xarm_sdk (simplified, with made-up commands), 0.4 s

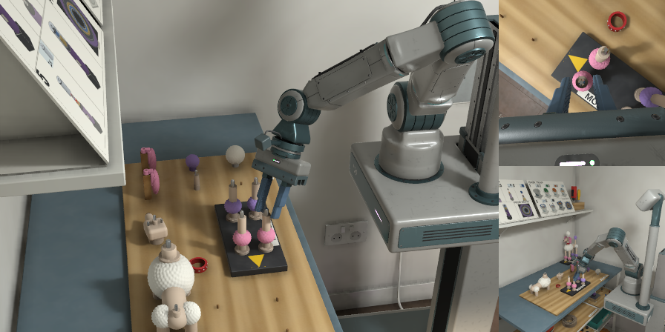R 439 197 127, 33 30 -90, 68 -73 1, 31. Camera 680 1471 1037, -13 -84 -53, -99 15 0
arm.set_servo_cartesian([439.3, 196.8, 127.5, 179.5, -26.2, 43.0])
arm.set_gripper_position(238)

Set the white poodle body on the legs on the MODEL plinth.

arm.set_servo_cartesian([458.2, 215.9, 204.1, 173.0, -21.6, 55.4])
arm.set_gripper_position(589)
